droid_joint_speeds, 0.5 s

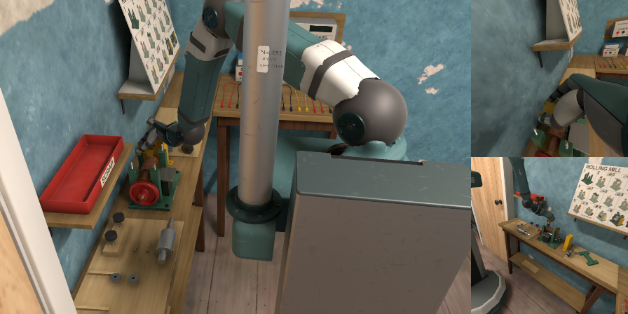R joints -51 68 96 -42 63, 441 538 201, -9 75 -66, 99 11 -1, 13, tips 14 27 124, 15 66 125, 7 44 67. Torso joints 936. Base. Camera -538 160 890, 81 7 -58, 11 -99 2

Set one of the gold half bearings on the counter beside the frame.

[0.23, 0.14, -0.35, 0.18, 0.05, 1.00, 0.000, 0.000, 0.000, 0.000, 0.000, 0.000, 0.000, 0.001, -0.005, 0.000, 0.000, 0.000, 0.000]
